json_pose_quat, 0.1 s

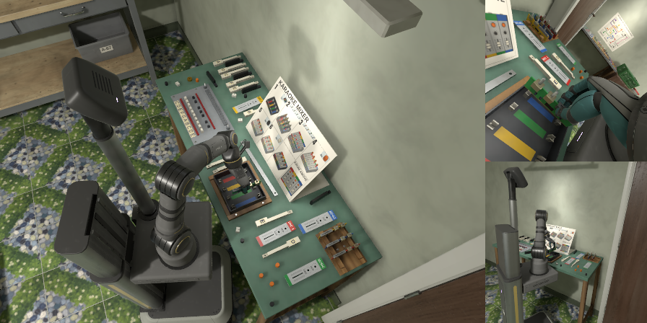R 304 209 109, 1 1 -100, 39 -92 -1, 5, tips 13 30 104, 19 48 105, 6 47 105. Base. Camera 260 -355 1247, 4 51 -86, 100 -5 1
{"arm": {"position": [0.304, 0.209, 0.109], "rotation": [0.004, -0.980, -0.197, -0.005], "gripper": 0.005, "thumb": [0.013, 0.030, 0.104], "index": [0.019, 0.048, 0.105], "middle": [0.006, 0.047, 0.105]}, "base": [0.000, 0.000, 0.000]}

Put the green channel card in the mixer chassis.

{"arm": {"position": [0.286, 0.223, 0.076], "rotation": [0.007, -0.979, -0.202, -0.003], "gripper": 0.000, "thumb": [0.015, 0.047, 0.097], "index": [0.018, 0.040, 0.103], "middle": [0.005, 0.039, 0.101]}}
